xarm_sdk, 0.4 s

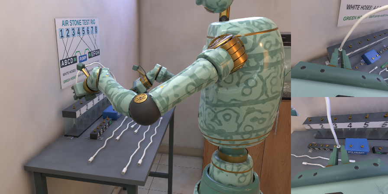R 522 -85 929, 80 19 -56, 26 -96 5, 10. L 653 122 983, 70 -48 -52, -57 -82 -1, 10. Base. Camera 125 1140 1304, 22 -94 -28, -97 -23 0
right.set_servo_cartesian([522.0, -84.6, 929.0, 174.8, -55.5, 19.3])
right.set_gripper_position(77)
left.set_servo_cartesian([652.9, 122.1, 983.4, -178.4, -58.7, -36.4])
left.set_gripper_position(77)
base.move(0.0, 0.0, 0.0)

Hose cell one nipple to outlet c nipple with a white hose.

right.set_servo_cartesian([546.4, -0.8, 894.1, 178.3, -59.2, 13.9])
right.set_gripper_position(0)
left.set_servo_cartesian([674.7, 107.1, 973.5, -179.8, -61.1, -33.9])
left.set_gripper_position(0)
